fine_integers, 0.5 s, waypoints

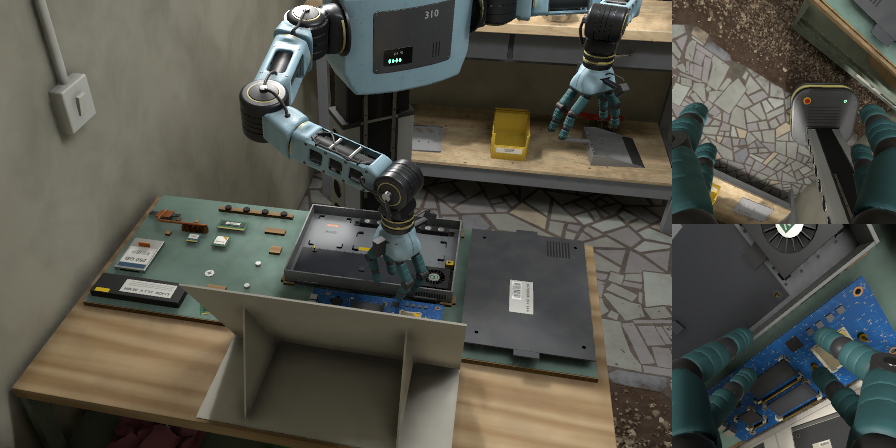R 564 -242 73, 0 0 -100, 96 29 0, 46, tips 19 -31 131, 19 31 131, -19 31 131, -19 -31 131. L 415 269 219, 0 0 -100, 0 -100 0, 112, tips 19 66 131, 19 -66 131, -19 -66 131, -19 66 131. Base. Camera 1407 -665 925, -75 27 -60, 36 93 -3
56432,-24157,7336,-18656,-25209,-21,4616,1865,-3115,13136,1857,3122,13087,-1857,3133,13088,-1857,-3139,13082,41479,26909,21873,-31391,-6,-3,11170,1857,6610,13105,1857,-6605,13105,-1857,-6606,13105,-1857,6613,13102,0,0,0

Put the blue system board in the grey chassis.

58197,-31542,6206,-9262,-30042,37,4634,1865,-3094,13133,1857,3167,13094,-1857,3172,13096,-1857,-3204,13101,41483,26870,21880,-31390,-4,-18,11170,1857,6610,13105,1857,-6605,13105,-1857,-6605,13105,-1857,6613,13102,1,0,-1
